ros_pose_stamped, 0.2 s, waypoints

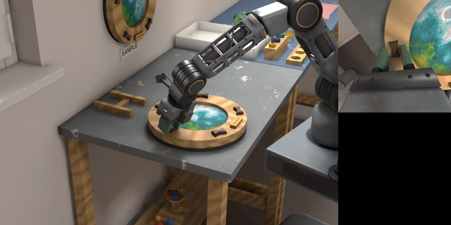R 366 421 56, 40 -1 -92, -4 -100 0, 31. Base. Camera -475 1318 749, 60 -64 -47, -73 -68 -1
pose: {position: {x: 0.3663, y: 0.4211, z: 0.0561}, orientation: {x: 0.979, y: -0.022, z: 0.204, w: 0.003}}
gripper: {position: 0.0315}
base: {forward: 0.0000, left: 0.0000, turn_left: 0.000}

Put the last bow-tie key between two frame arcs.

pose: {position: {x: 0.3663, y: 0.4211, z: 0.1061}, orientation: {x: 0.979, y: -0.022, z: 0.204, w: 0.004}}
gripper: {position: 0.0715}
base: {forward: 0.0003, left: 0.0000, turn_left: 0.000}
